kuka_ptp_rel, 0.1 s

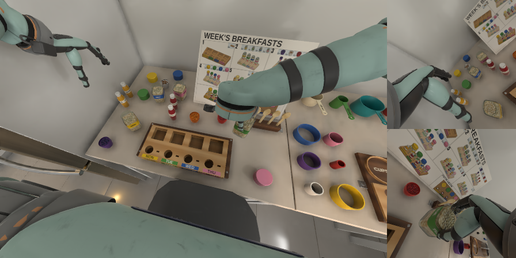R joints 116 38 -99 123 -143 119 -94, 407 -89 951, -11 -24 -96, 92 -40 0, 48, tips 13 8 105, 17 68 106, 3 69 105. L joints -3 92 39 127 115 -97 68, 398 377 1086, 0 0 -100, -100 0 0, 81, tips 13 10 103, 18 -89 104, 3 -89 105. Torso joints 219. Base. Head 13 52. Camera 143 19 1324, 47 14 -87, 22 -97 -3

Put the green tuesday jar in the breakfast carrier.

R: PTP_REL {A1 0.24, A2 -0.91, A3 0.68, A4 -0.68, A5 -1.06, A6 -3.60, A7 -3.72}
R: GRIP(33.2)
